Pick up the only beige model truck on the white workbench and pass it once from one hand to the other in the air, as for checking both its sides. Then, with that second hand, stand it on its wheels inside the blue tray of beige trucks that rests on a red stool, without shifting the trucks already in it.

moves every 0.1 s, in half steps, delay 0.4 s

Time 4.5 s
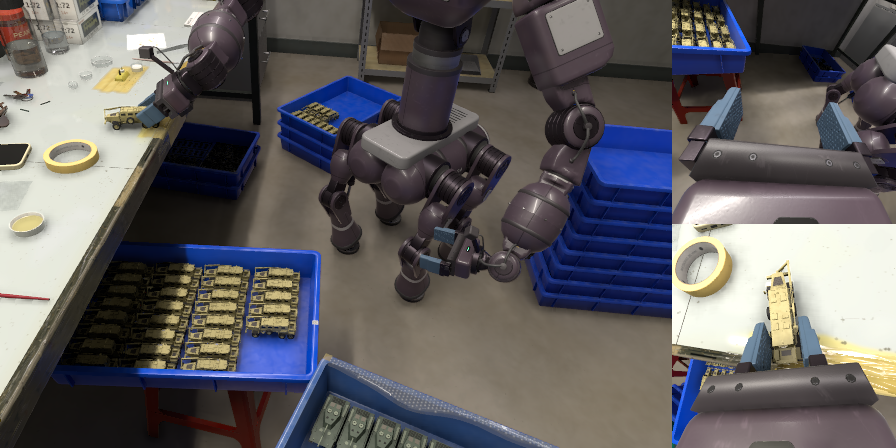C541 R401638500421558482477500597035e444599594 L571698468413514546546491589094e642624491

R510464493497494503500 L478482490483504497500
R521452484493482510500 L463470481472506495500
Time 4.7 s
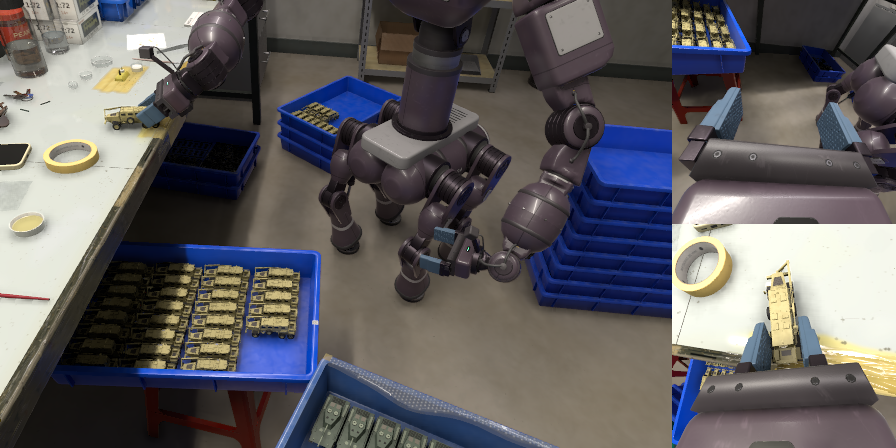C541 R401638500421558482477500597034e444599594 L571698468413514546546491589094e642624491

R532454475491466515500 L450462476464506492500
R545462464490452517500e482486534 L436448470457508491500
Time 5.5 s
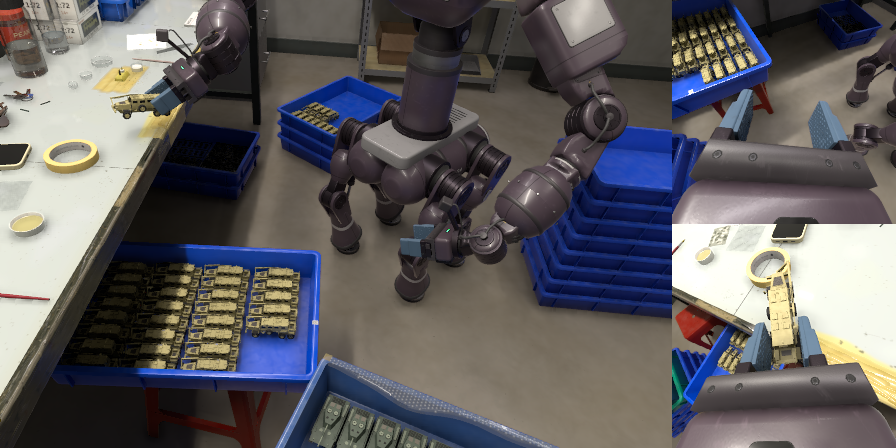C541 R412626491428545448442502582034e440596601 L554685461418538542552522582070e647615483

R602512430521440517500e495454441 L423426465476508504500
R603514432524442520500e500444426 L423424465479508507500
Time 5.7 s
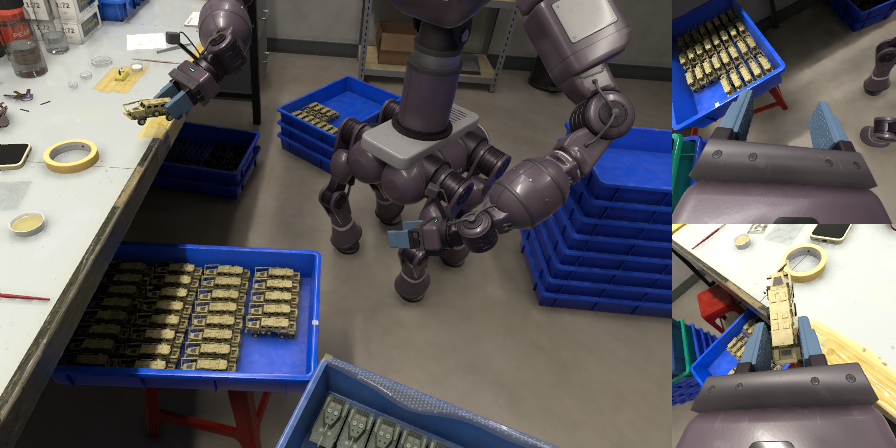C541 R421625485439542433425499567034e439594602 L546678457420546538555533576070e646611477

R602516434528446523500e505436414 L423422465484510509500
R604516434529448526500e516430403 L421420465491512509500
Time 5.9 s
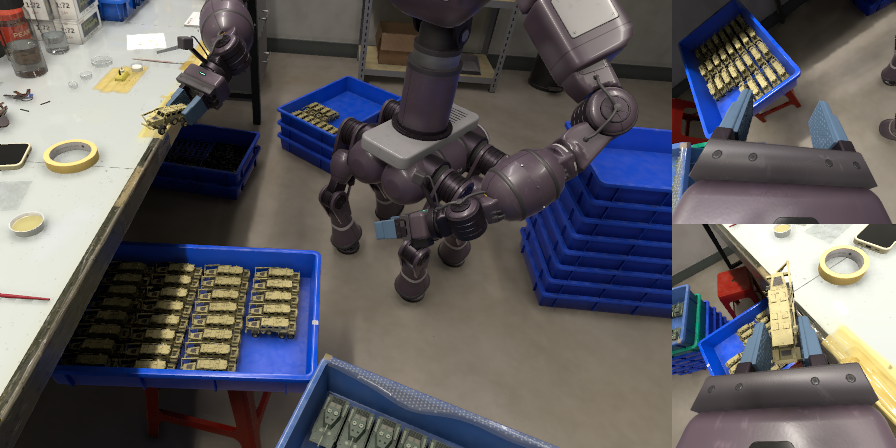C541 R430625479454543422413493548034e438592600 L537670453421550535557542570070e643607472

R603518436531448530500e529426393 L424420466495512509500
R604518438529450535500e542422389 L424420468500514511500
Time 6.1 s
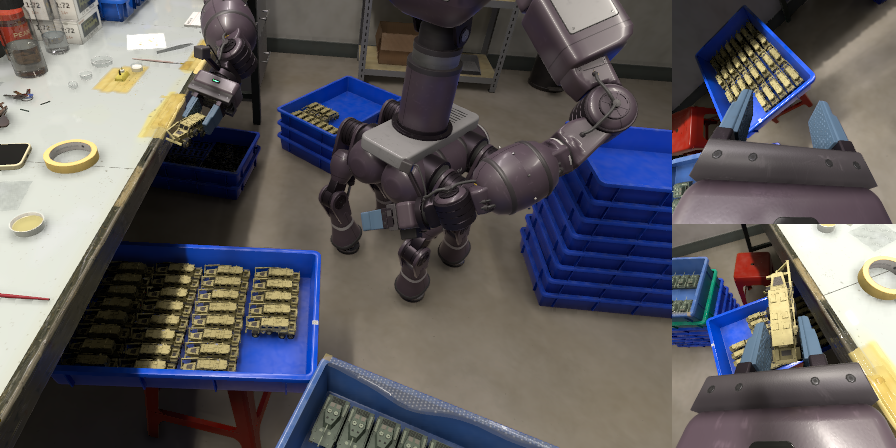C541 R441627471468546417405484528034e437587594 L529663449421551533558549565070e639603467

R600514440526452539500 L427420469503516512500
R590512447523456538500 L433428473507516510500
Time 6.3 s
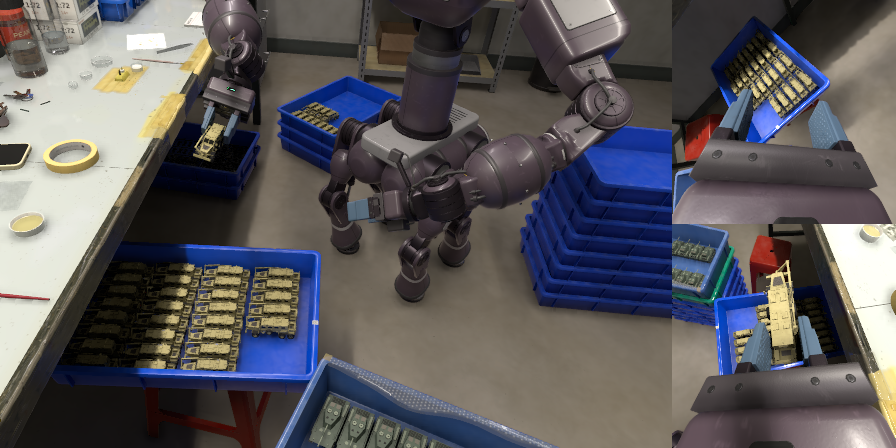C541 R451628465479552417404473507034e438581586 L521655446420550533559554560070e634601463

R574510456519464533500 L444438479508514507500
R556506468512472527500 L460452485507510506500
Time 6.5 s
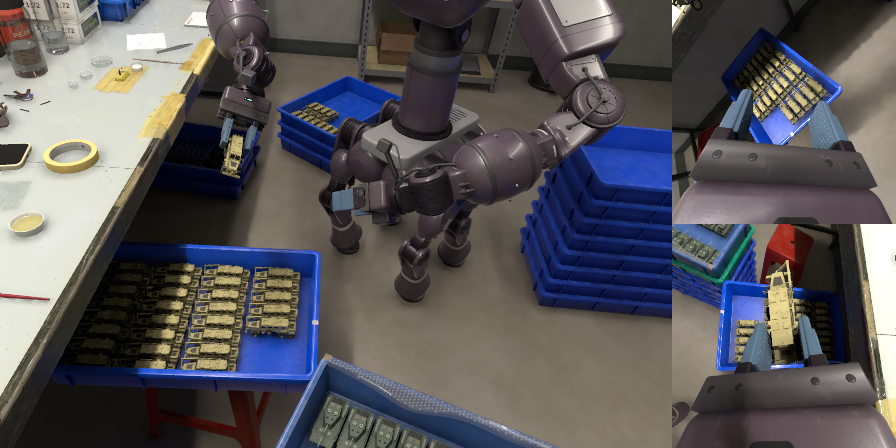C541 R462631458488559420408463486034e440574575 L513647442420548536560557557070e627599459

R543504479509480520500 L471466489506508504500
R523502488506488513500 L483482492505504502500
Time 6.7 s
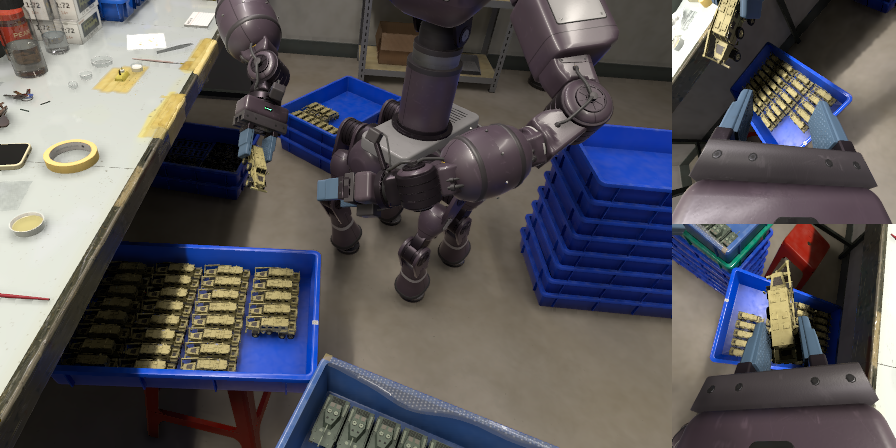C541 R472632452493565424418453467034e446566563 L506638439421544542561558554070e620598457

R513500494502494505500 L489488496
hold
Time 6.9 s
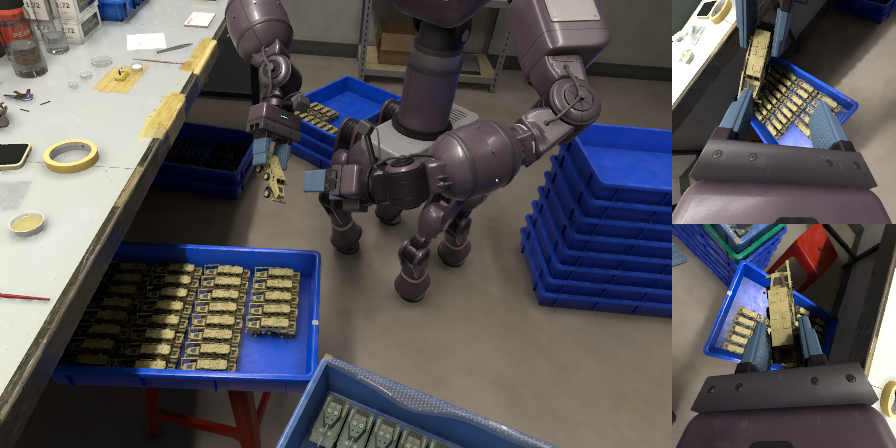C541 R480633448495568427429446455034e453560554 L500632437422541547562558553070e613597455

hold
hold
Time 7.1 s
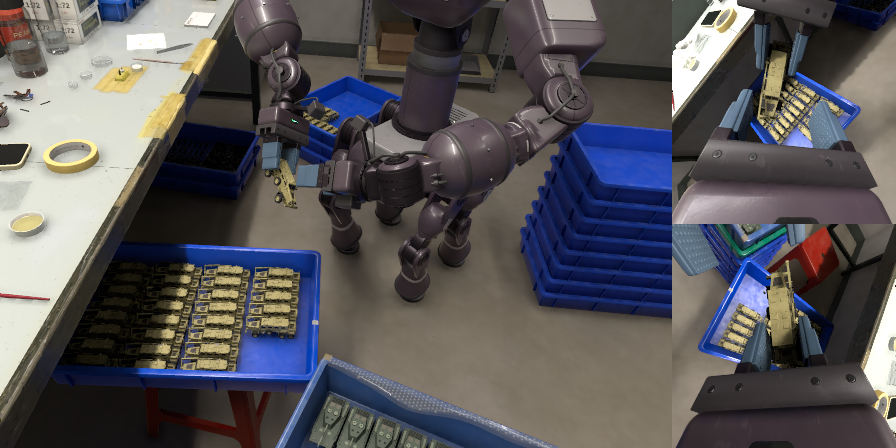C541 R483634446495570429435443449034e457558550 L498629436423539550563558552070e609596455

hold
L492504501494496496500
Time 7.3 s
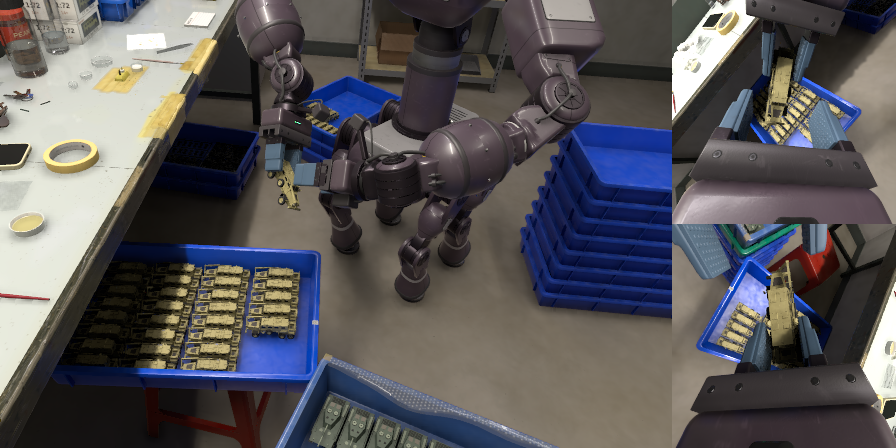C541 R484634446495570429437443447034e458557548 L497629435422539550563558553070e607596454

L481512502489490490500
L470520502482484484500
L467524504478480481500
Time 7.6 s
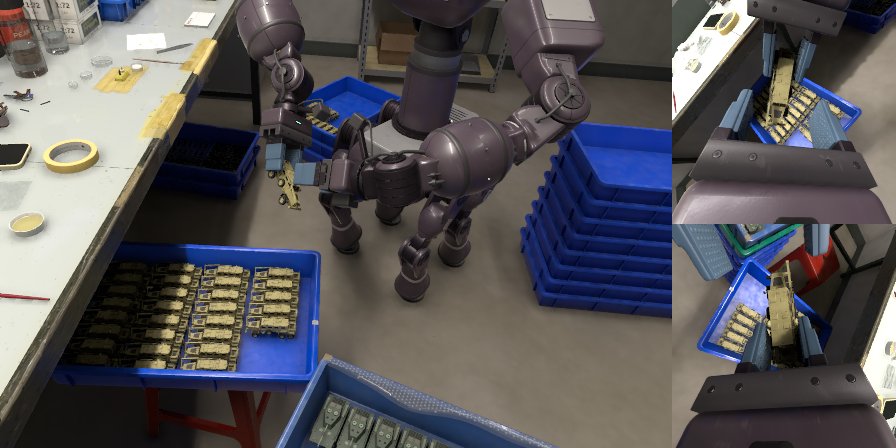C541 R484634446495570429437443448034e458557548 L497629435422539550562558553070e607596454

L468524506479480483500
L471520504483484486461
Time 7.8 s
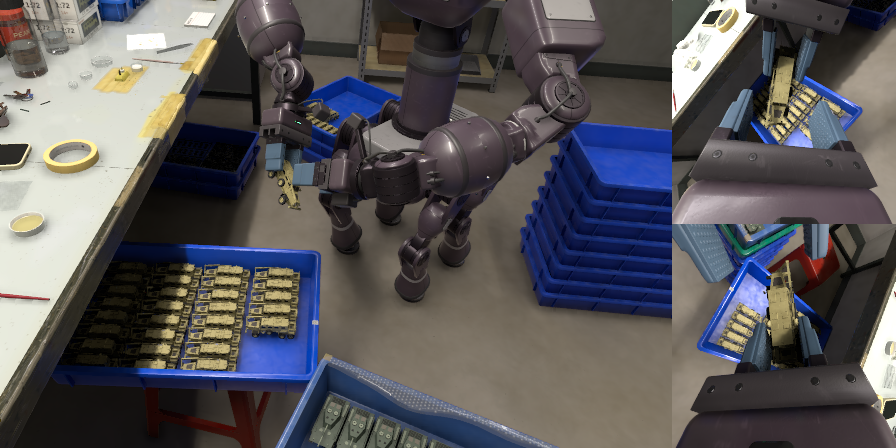C541 R484634446495570429437443448034e458557548 L496629436422541547563558552070e607596454

L477518504490490492500
L482512504494496496500
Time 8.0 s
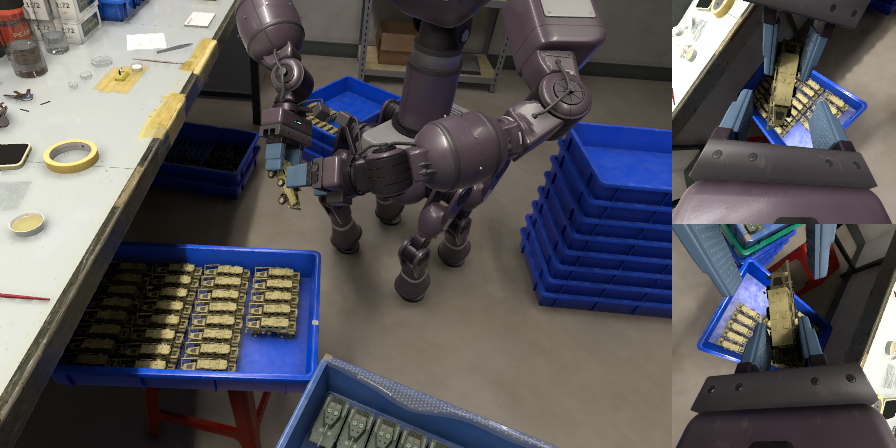C541 R484634446495570429437443448034e458557548 L493632436422549540563557552070e606594453

L491508504
L496502502
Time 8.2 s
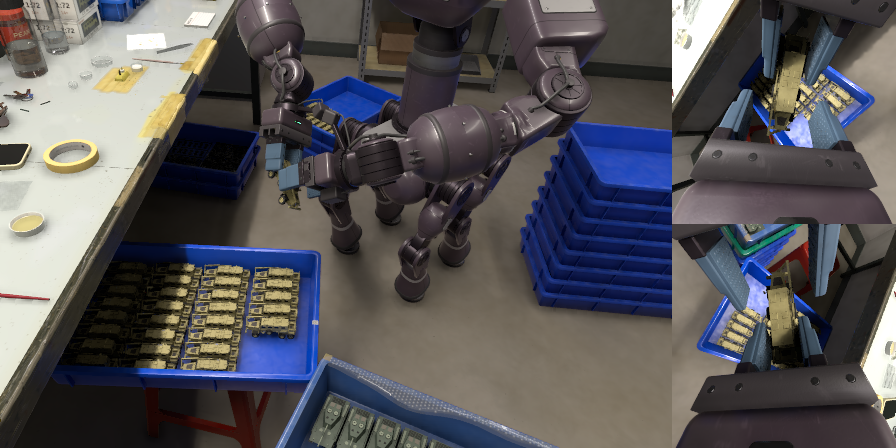C541 R484634446495570429437443448034e458557548 L490634437423556531563557553070e605591452

hold
hold
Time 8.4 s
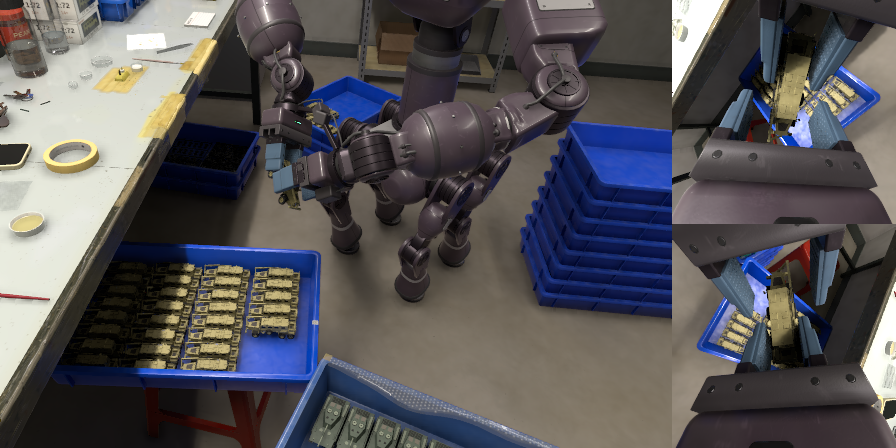C541 R484634446495570429437443448034e458557548 L487636437424559526563557553067e603590451

hold
hold
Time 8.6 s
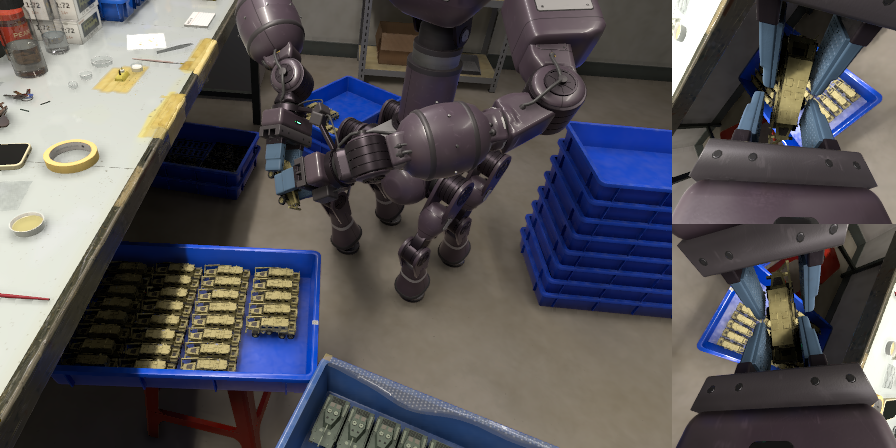C541 R484634446495570429437443448034e458557548 L486636437424559526563558552039e602590451

R502500499500500500535
hold
hold
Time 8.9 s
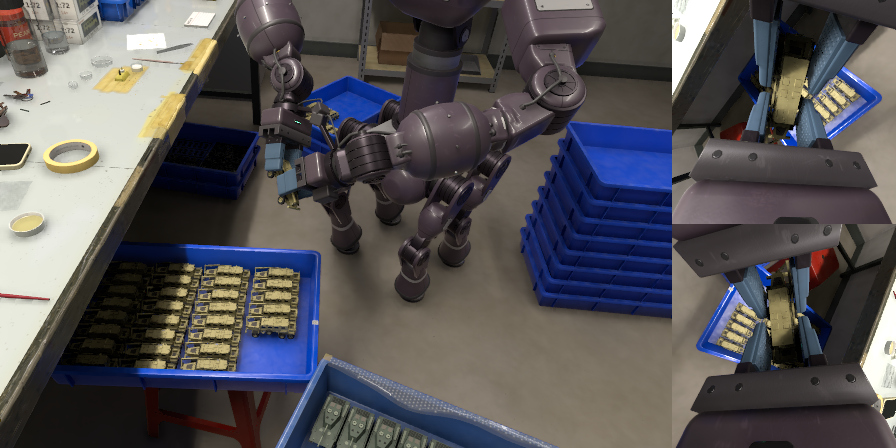C541 R484634445495570429437443448034e458557548 L487636437424560526563558552035e602590451

hold
hold
R500500500
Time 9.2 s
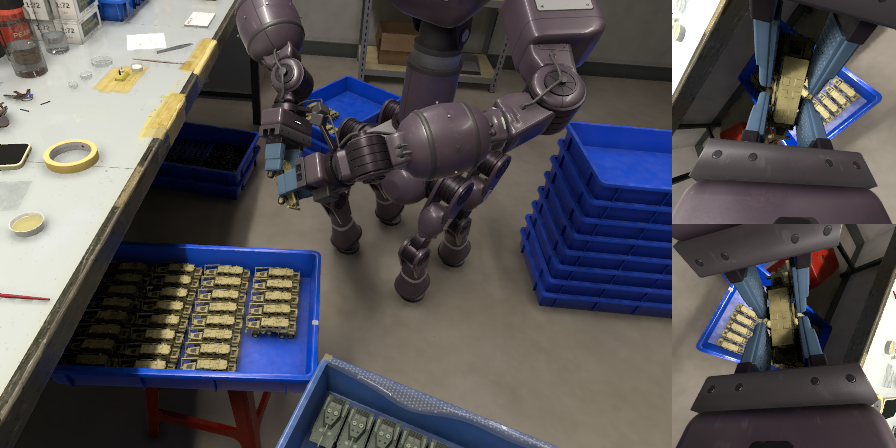C541 R484633445495570429437442448034e458557548 L487636437424560526563558552035e602590451

hold
hold
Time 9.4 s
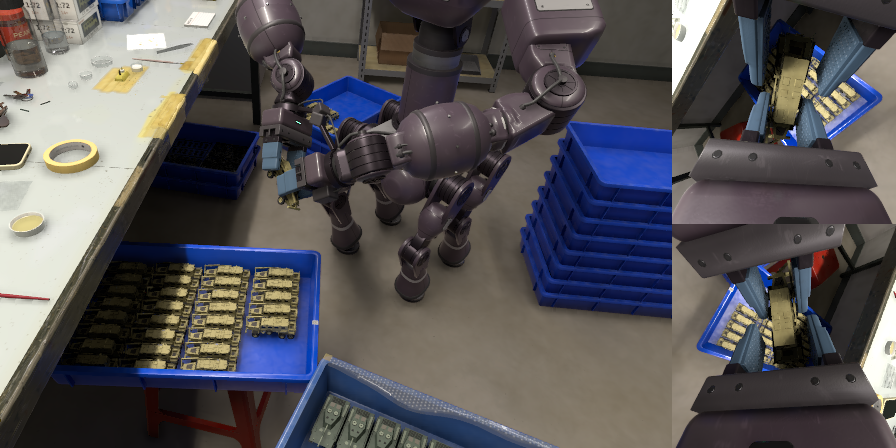C541 R484634445495570429437443448060e459557548 L487636437424559526563558552035e602590451

R501484517 L499502498502498499500
R502466534e470466522 L498508495504494498500
R503444556 L495514489505486496500
R506434567 L493524479508478494500
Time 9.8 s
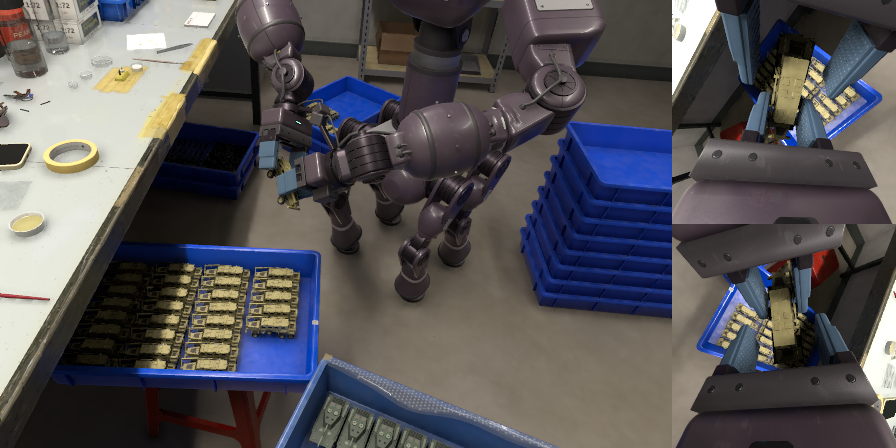C541 R484634445495570429437443448069e459557548 L487636437424559526563558552035e602590451

R505434566 L490536467514466492500
R503446556 L486548458517456490500
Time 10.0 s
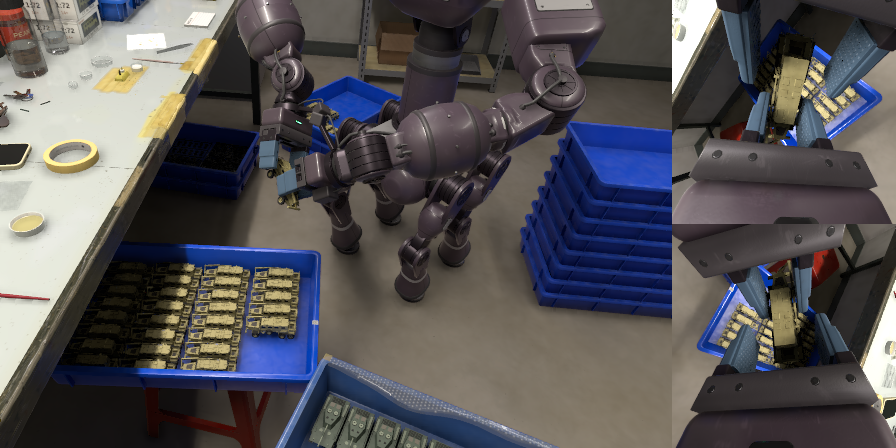C541 R484633446495570429437443448069e458557549 L486637437424559526563557553035e602590451

R505462540 L483556453520448487500
R503476525 L484558450522446486500
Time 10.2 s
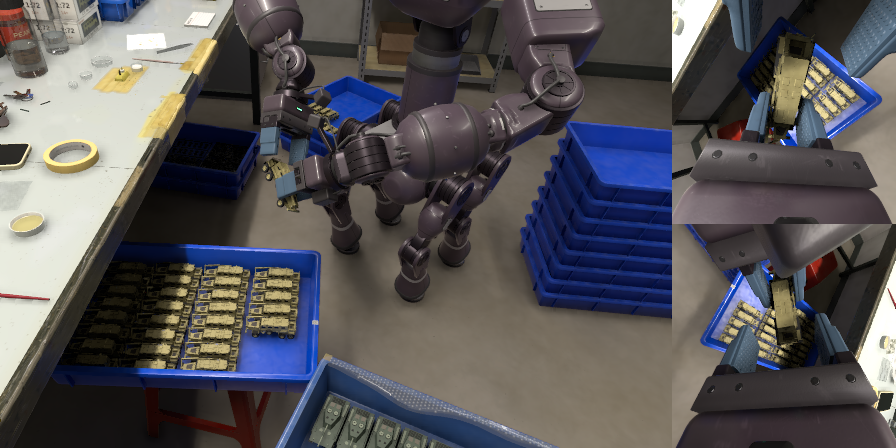C541 R485627452495570429437442448069e453552552 L486638436424560524561556556035e601590451

R501488513 L486552454518450487500
L490544463516460491500
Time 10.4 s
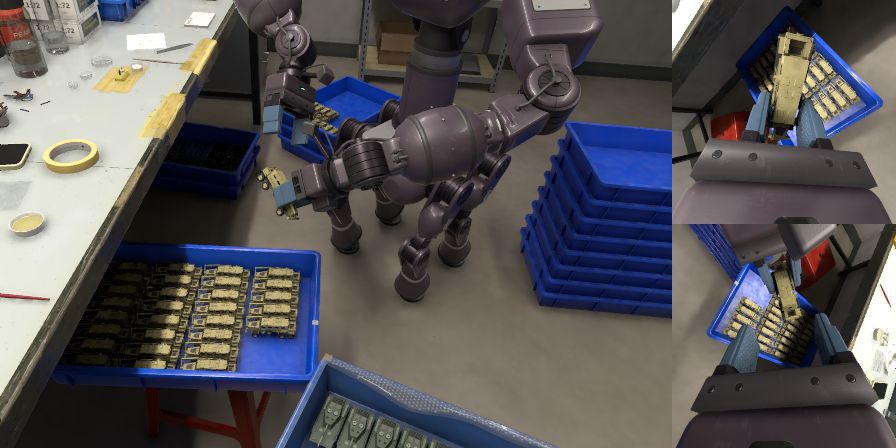C541 R485620459495570429437442448069e448546557 L485641433423561518556551565035e599590451

L492528473510472493500e468490501
L495520485506482495500
